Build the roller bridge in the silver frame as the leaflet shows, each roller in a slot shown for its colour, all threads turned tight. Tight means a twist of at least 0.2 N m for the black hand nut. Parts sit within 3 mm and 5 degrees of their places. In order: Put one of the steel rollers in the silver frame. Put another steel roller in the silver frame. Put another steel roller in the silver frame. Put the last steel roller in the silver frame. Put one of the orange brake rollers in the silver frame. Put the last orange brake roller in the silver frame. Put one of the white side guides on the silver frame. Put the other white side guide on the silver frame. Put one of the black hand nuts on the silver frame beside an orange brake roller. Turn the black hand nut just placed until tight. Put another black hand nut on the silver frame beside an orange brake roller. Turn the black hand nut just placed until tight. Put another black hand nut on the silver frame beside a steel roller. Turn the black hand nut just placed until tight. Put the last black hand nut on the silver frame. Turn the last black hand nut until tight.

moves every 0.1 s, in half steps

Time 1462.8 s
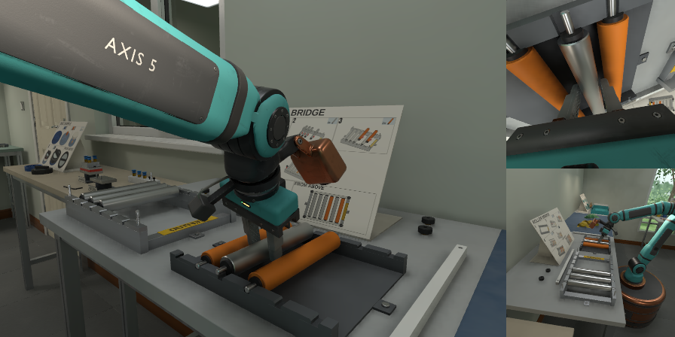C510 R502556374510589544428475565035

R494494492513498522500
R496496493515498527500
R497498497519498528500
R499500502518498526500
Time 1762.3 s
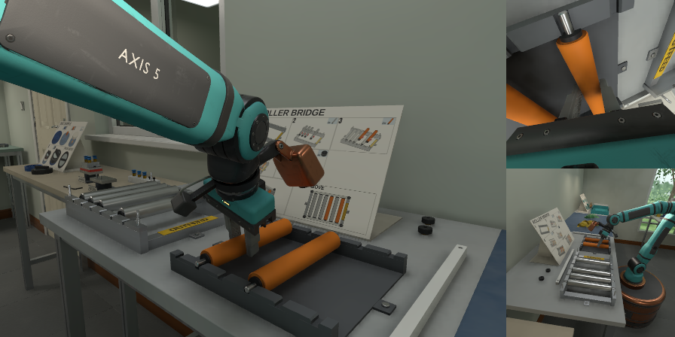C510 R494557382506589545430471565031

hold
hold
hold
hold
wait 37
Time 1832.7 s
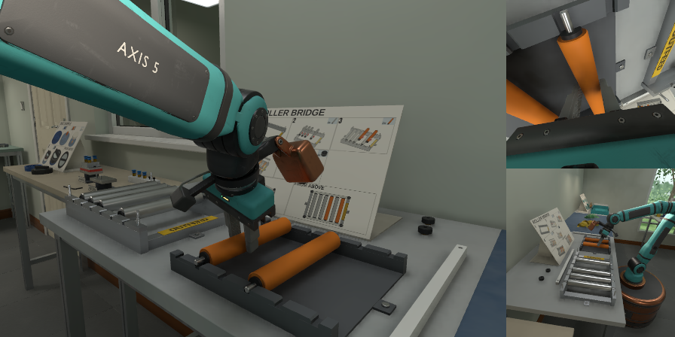C510 R494556383506589545430471565031

hold
hold
hold
hold
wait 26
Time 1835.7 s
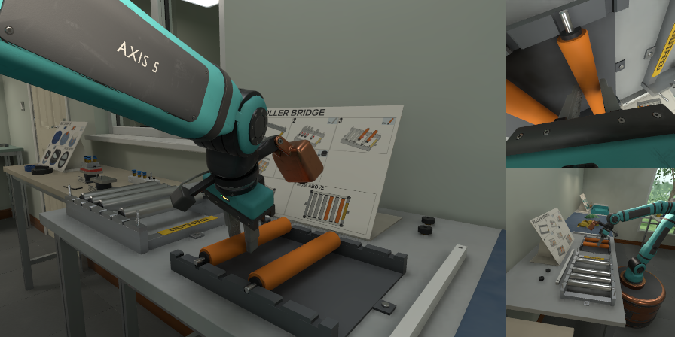C510 R494556383506589545430472565032

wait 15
R488478507
hold
hold
hold
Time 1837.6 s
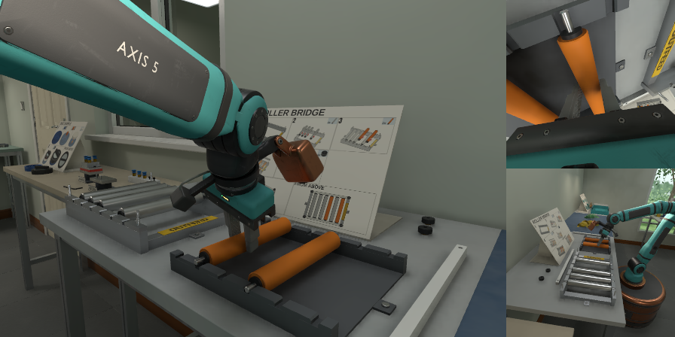C510 R494556383506589545430471565031

hold
hold
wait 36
R485478508
hold
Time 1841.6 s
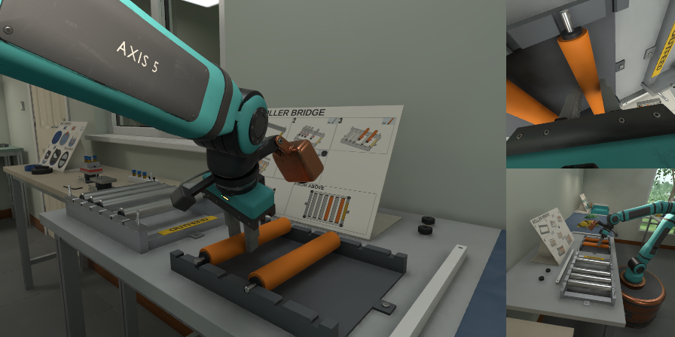C510 R494555383506589545430471565031

hold
hold
hold
hold
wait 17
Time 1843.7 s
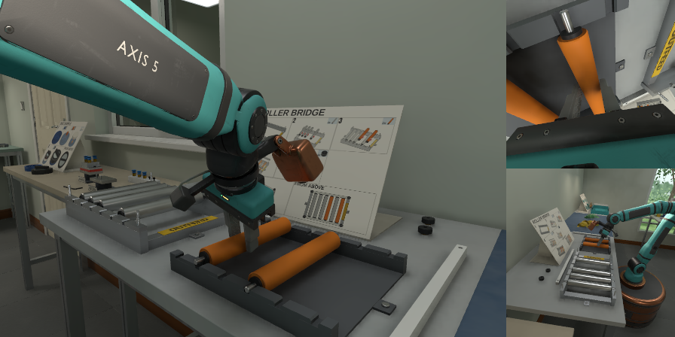C510 R494555383506589545430472565031

hold
hold
hold
hold
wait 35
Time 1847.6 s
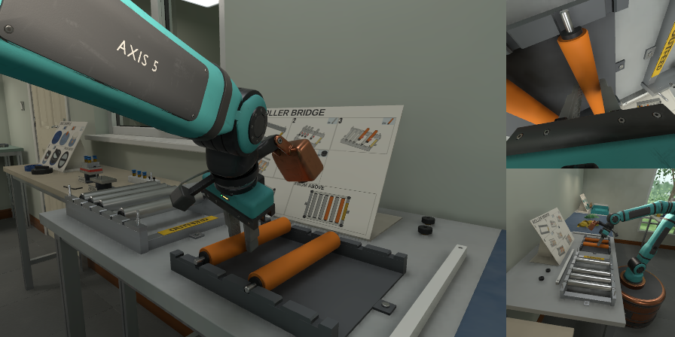C510 R494555383506589545430472565031

hold
hold
hold
hold
hold
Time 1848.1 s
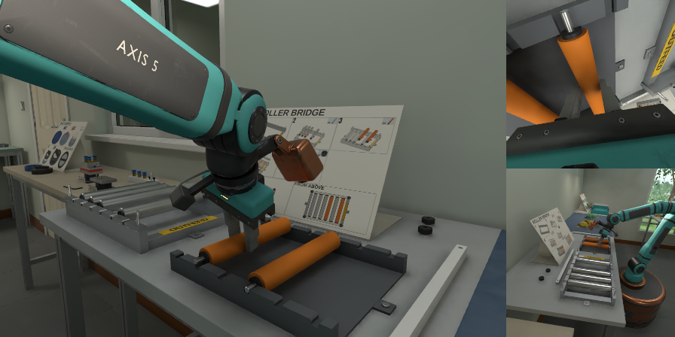C510 R494555383506589545430472565031

hold
hold
hold
hold
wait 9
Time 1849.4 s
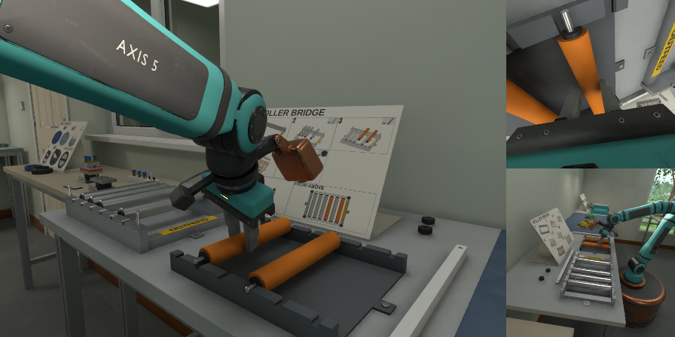C510 R494555383506589545430472565031

hold
R488482505
R490484506
R493486504
R493486502
R495488503
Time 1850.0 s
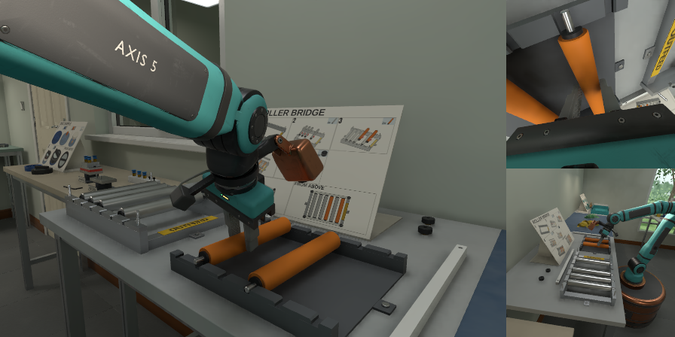C510 R494555383506589546430471565031

R496490501
hold
hold
R498498499500500500500
hold
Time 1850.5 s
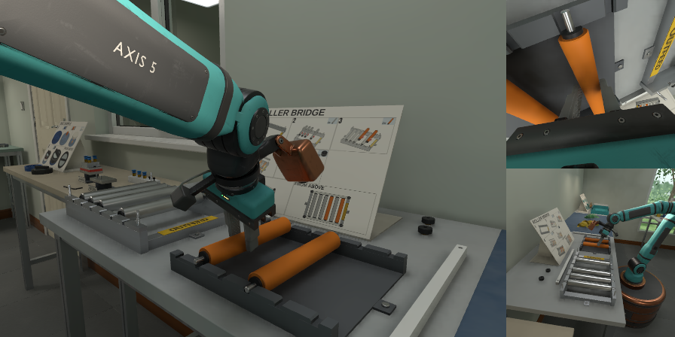C510 R494555383505589546430470565031

hold
hold
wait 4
R501498498500500500510
R501498498500500500504
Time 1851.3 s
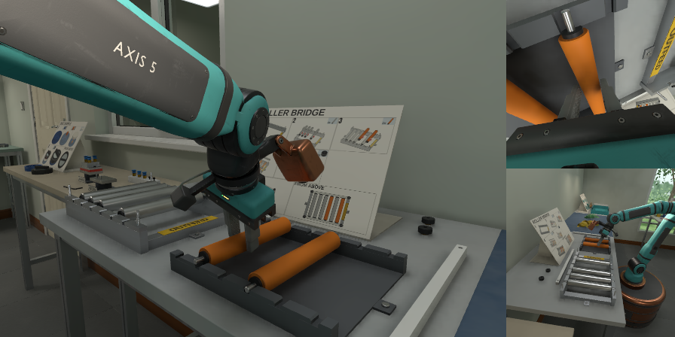C510 R494555383505589546430470565042

hold
hold
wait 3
R495494496505500505500
R491492495509500511500
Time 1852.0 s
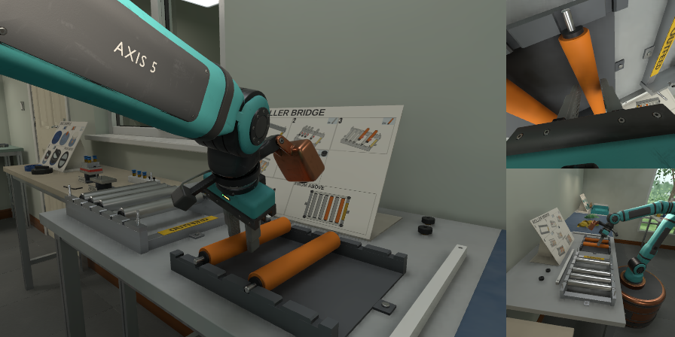C510 R494555383505589546430470565035

R489492495514500516500
R493496496514498518500
R494502500513498520500
R495506503511498520500
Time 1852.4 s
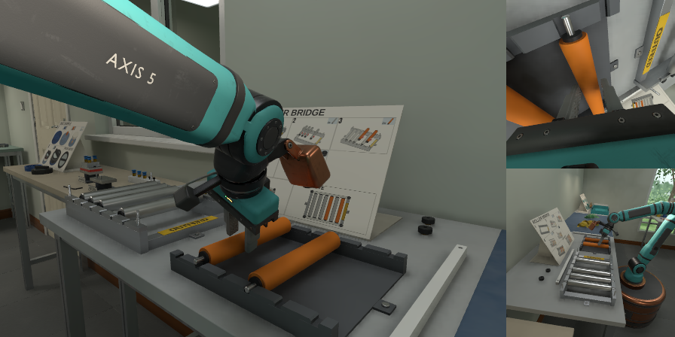C510 R493554382496585553433458561037

R495514509510498515500
R494518513508498510500
R497514512505500505500
hold
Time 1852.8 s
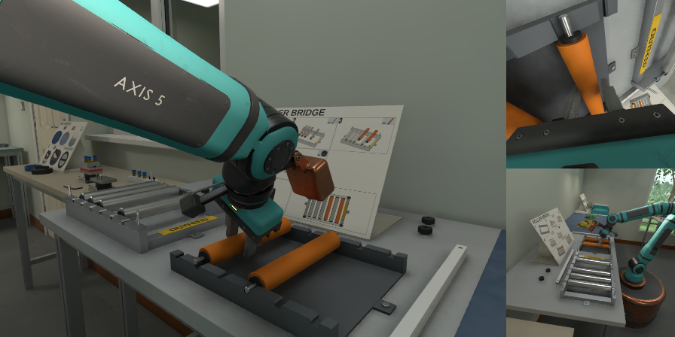C510 R492557383489582557436451559037

hold
hold
hold
R498498501500500500464
hold
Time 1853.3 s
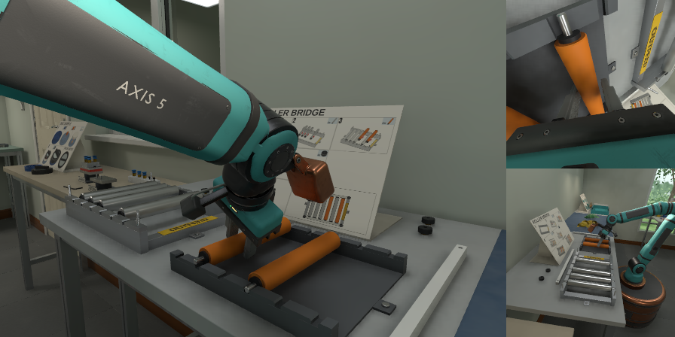C510 R492557384489582557436450559034

hold
R495496503
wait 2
R496494501
R496492501502498501500
R496490499
R496486499
R497484497
hold
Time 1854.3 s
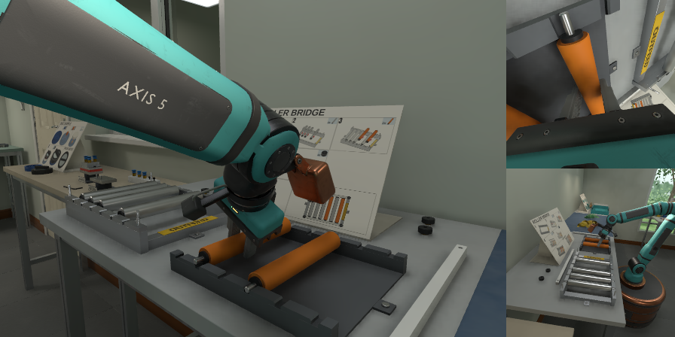C510 R493558383489582557436451559031

R497482495
hold
hold
hold
hold
hold
hold
hold
hold
R499482496
hold
hold
R499480496
hold
hold
hold
hold
hold
hold
hold
R499480496502500501500
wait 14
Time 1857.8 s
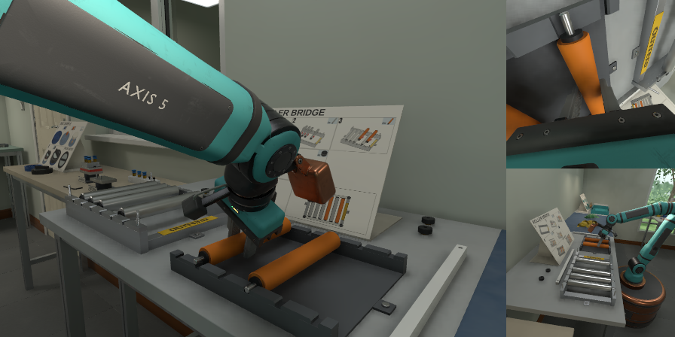C510 R493557383489582556437450559031

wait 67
R501480496
hold
hold
hold
hold
hold
hold
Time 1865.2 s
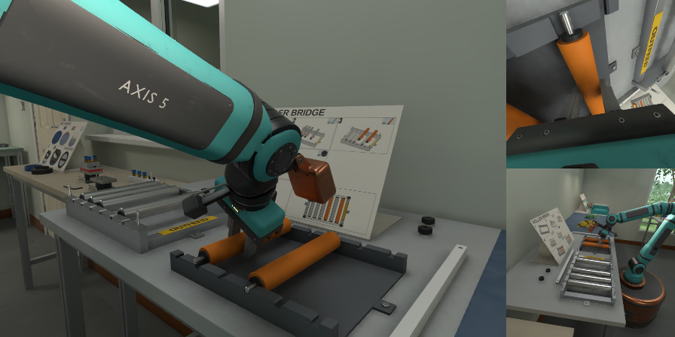C510 R493557383488582556437450559031

hold
hold
hold
hold
hold
hold
hold
hold
hold
hold
hold
hold
hold
hold
hold
hold
hold
R499480496
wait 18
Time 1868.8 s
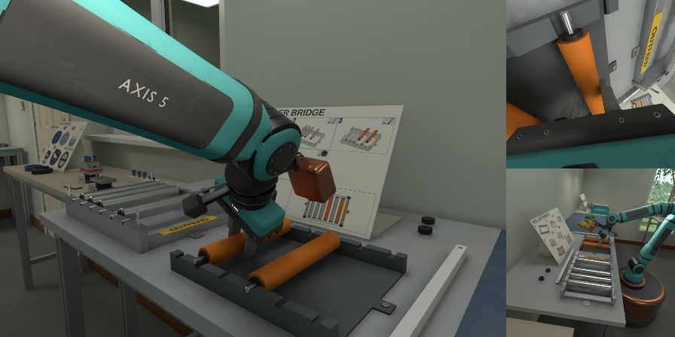C510 R493557383489582556437450559031

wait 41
R499484496
hold
hold
hold
hold
hold
hold
hold
hold
hold
hold
hold
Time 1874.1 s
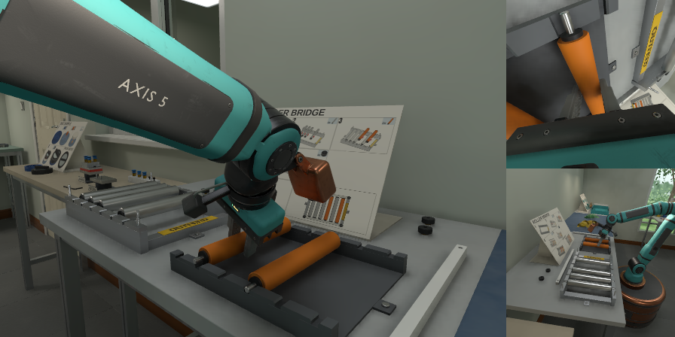C510 R493557383489582556437450559031

hold
hold
hold
hold
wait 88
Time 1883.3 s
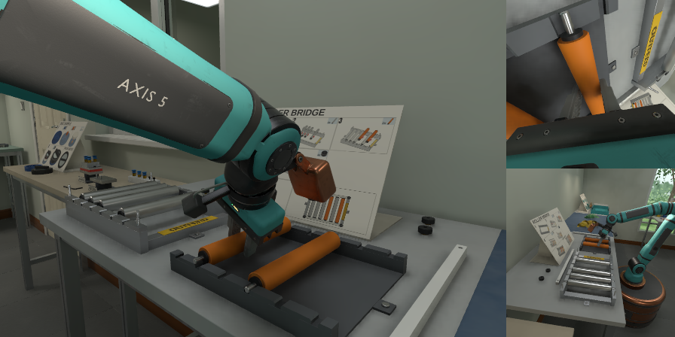C510 R493557383489582557437450559031

hold
hold
hold
hold
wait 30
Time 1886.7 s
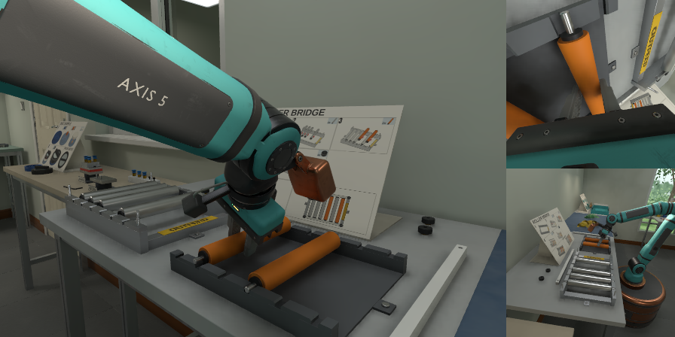C510 R493557383489582556436451559031

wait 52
R499486498
hold
hold
hold
hold
hold
hold
hold
hold
hold
hold
hold
hold
hold
hold
hold
hold
hold
hold
hold
hold
hold
hold
hold
hold
hold
hold
hold
hold
hold
hold
hold
hold
hold
hold
hold
hold
hold
hold
hold
hold
hold
hold
hold
hold
hold
hold
hold
hold
R499486496
hold
hold
R499484496
hold
hold
hold
hold
hold
hold
hold
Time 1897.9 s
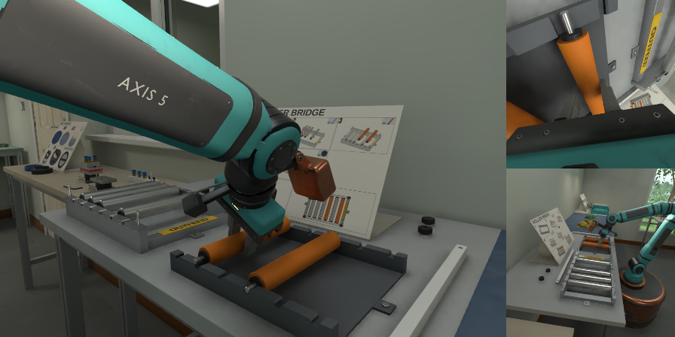C510 R493557383489582556436451559031

hold
hold
hold
hold
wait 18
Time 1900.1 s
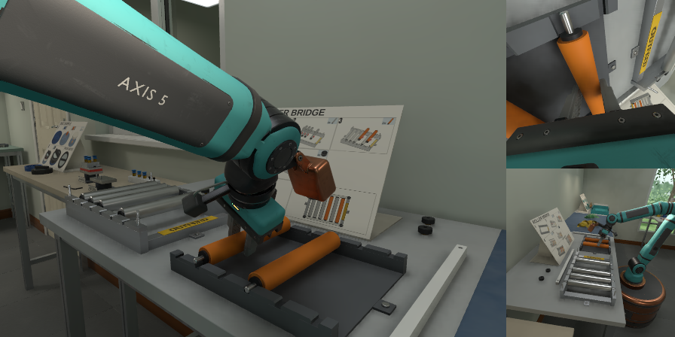C510 R493556383489582556436451559031

hold
hold
hold
hold
hold
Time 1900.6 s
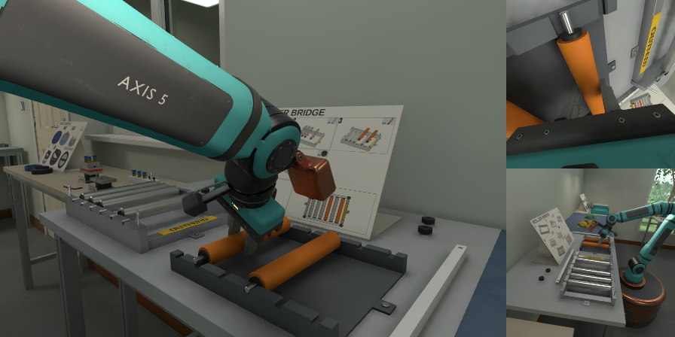C510 R493556383489582556436451559031

hold
hold
hold
hold
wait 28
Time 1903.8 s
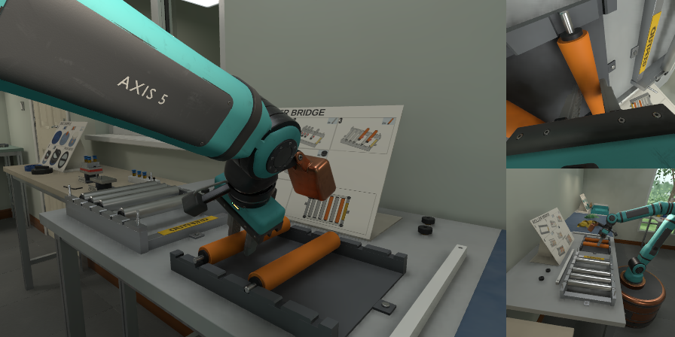C510 R493556383489582556436451559031

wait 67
R499486496
hold
hold
hold
hold
hold
hold
hold
hold
hold
hold
hold
hold
hold
hold
hold
hold
hold
hold
hold
hold
hold
hold
hold
hold
hold
hold
hold
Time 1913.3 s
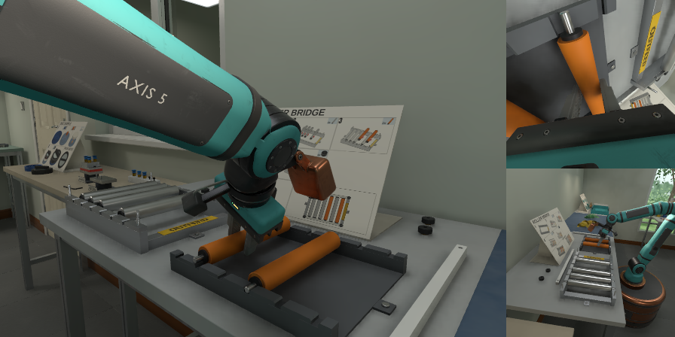C510 R493556383489582556436450559031

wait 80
R499486496
hold
hold
hold
hold
hold
hold
hold
hold
hold
hold
hold
hold
hold
hold
hold
hold
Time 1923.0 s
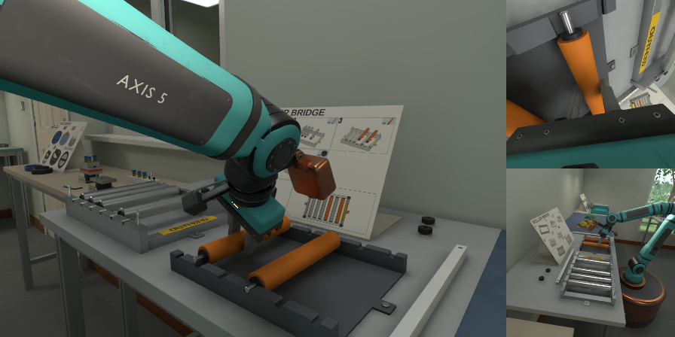C510 R493556383489582556436450559031

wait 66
R499486496
hold
hold
hold
hold
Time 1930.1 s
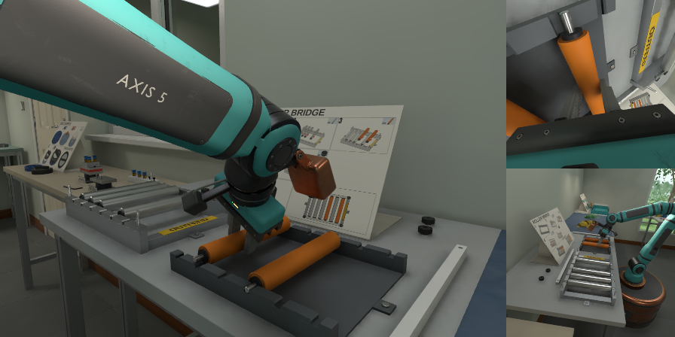C510 R493556383489582556436450559031

hold
hold
hold
hold
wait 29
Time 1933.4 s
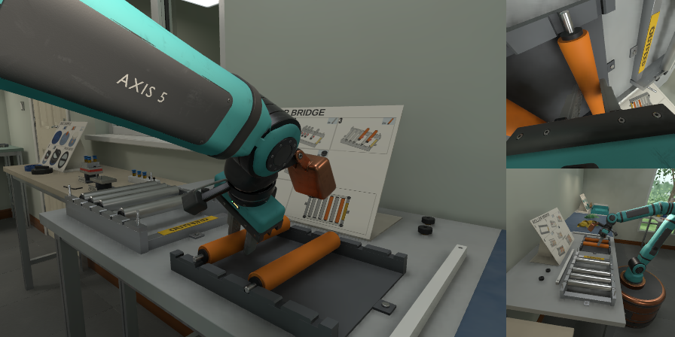C510 R493556383489582556436450559031

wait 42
R499486496
hold
hold
hold
hold
hold
hold
hold
hold
hold
hold
hold
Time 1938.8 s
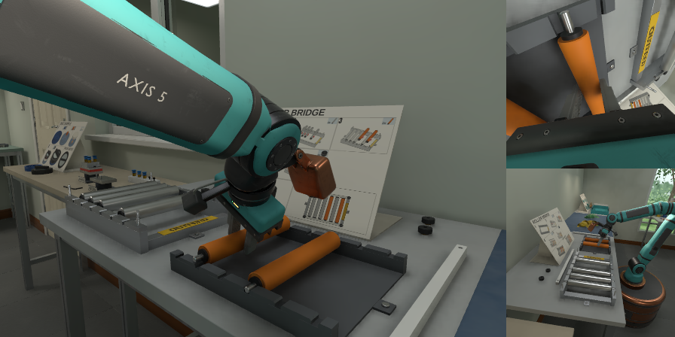C510 R493556383489582556436450559031

hold
hold
hold
hold
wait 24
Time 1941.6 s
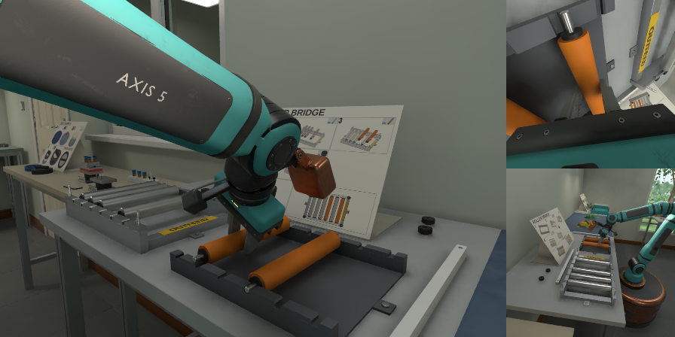C510 R493555383489582557436450559031

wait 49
R499486496
hold
hold
hold
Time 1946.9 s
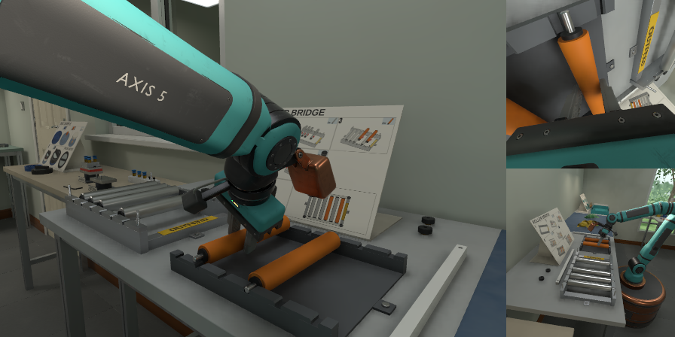C510 R493555383489582557436450559031

hold
hold
hold
hold
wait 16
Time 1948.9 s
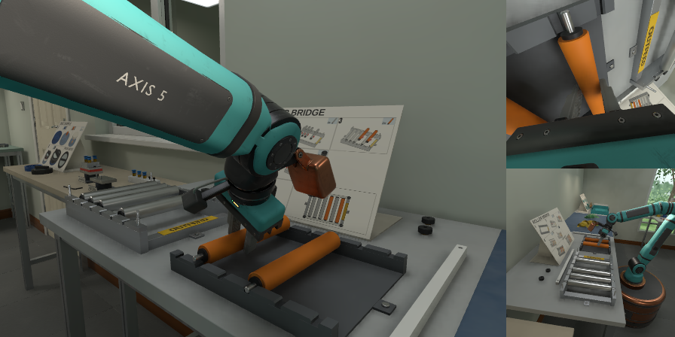C510 R493555383489582556436451559031

hold
hold
hold
hold
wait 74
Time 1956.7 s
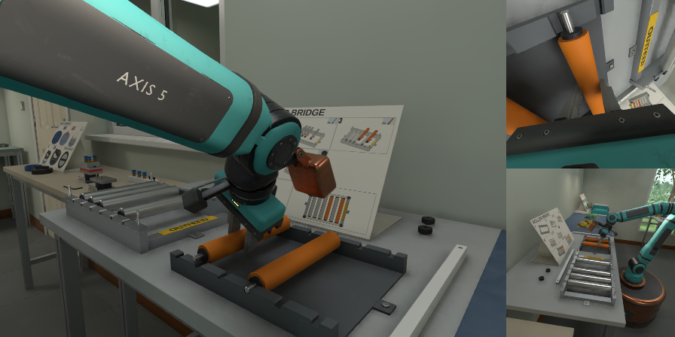C510 R493555383488582557436450559031

hold
hold
hold
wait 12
R497488495
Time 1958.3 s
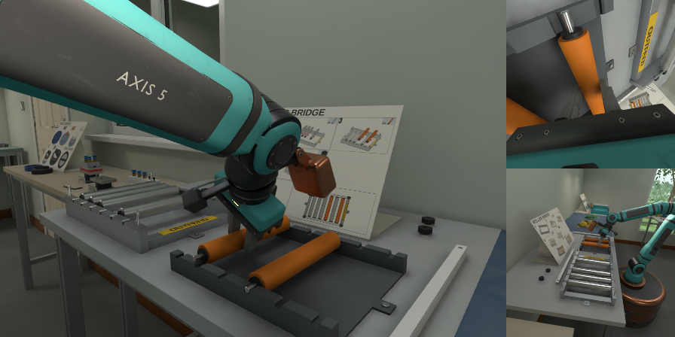C510 R493555383489582556436450559031

hold
hold
hold
hold
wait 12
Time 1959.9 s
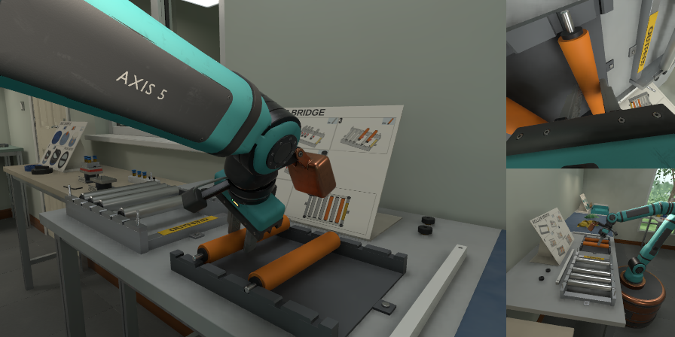C510 R493555383489582557436450559031

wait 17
R499490496
R499492498
R499494498
hold
R499496498
R499498498
hold
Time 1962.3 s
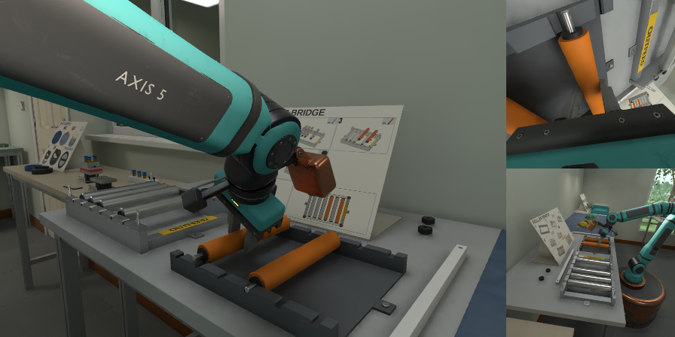C510 R493555383489582557436450559031

hold
R499498498500500500500
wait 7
R499498498500500500510
R499498498500500500504
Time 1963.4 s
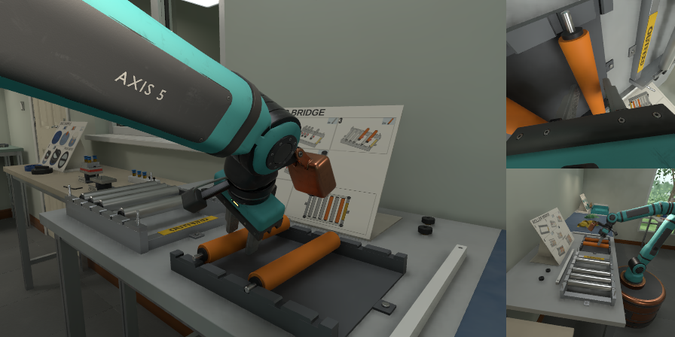C510 R493555383489581557436450559041

hold
R500498500
hold
hold
